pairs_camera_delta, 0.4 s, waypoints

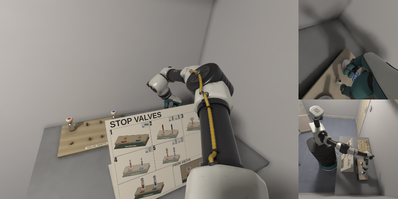R 125 77 815, 3 92 39, 83 -24 50, 22, tips 15 28 124, 24 65 126, 7 65 125, -10 40 66, -22 39 59. Base. Head -55 26. Camera 1405, 7 -87 -48

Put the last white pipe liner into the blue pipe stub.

position x=-1 y=+27 z=+16 rotation rx=+5.3 ry=+6.2 rz=+9.2 grip=-1 thumb thumb_x=+0 thumb_y=+0 thumb_z=+0 index index_x=+0 index_y=+0 index_z=-1 middle middle_x=+0 middle_y=+0 middle_z=+0 ring ring_x=+0 ring_y=+0 ring_z=-1 little little_x=+1 little_y=+0 little_z=-1 | base forward=+0 left=+0 turn_left=+0.0 | head pan=+0.3 tilt=+0.1
